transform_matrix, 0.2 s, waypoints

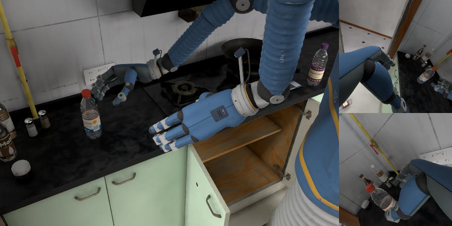R 974 -67 961, 31 86 -41, 94 -34 0, 101, tips 27 11 198, 37 138 200, 7 137 200, -22 139 194. L 597 151 1092, 58 -51 -63, -56 -82 15, 154, tips 26 17 196, 37 -167 199, 7 -168 200, -22 -169 194. Camera 395 911 1705, 23 -76 -60, -96 -29 -1
right matrix: 0.139 0.941 0.308 0.974 0.384 -0.338 0.860 -0.067 0.913 -0.002 -0.408 0.961; gripper: 0.101; thumb: 0.027 0.011 0.198; index: 0.037 0.138 0.200; middle: 0.007 0.137 0.200; ring: -0.022 0.139 0.194
left matrix: 0.592 -0.555 0.584 0.597 -0.266 -0.819 -0.508 0.151 0.761 0.145 -0.633 1.092; gripper: 0.154; thumb: 0.026 0.017 0.196; index: 0.037 -0.167 0.199; middle: 0.007 -0.168 0.200; ring: -0.022 -0.169 0.194

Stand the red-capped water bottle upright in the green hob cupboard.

right matrix: 0.134 0.941 0.312 0.989 0.382 -0.340 0.860 -0.028 0.914 0.004 -0.405 0.942; gripper: 0.086; thumb: 0.026 0.017 0.198; index: 0.037 0.131 0.200; middle: 0.007 0.130 0.200; ring: -0.022 0.131 0.194
left matrix: 0.591 -0.556 0.585 0.598 -0.266 -0.819 -0.509 0.151 0.761 0.145 -0.632 1.092
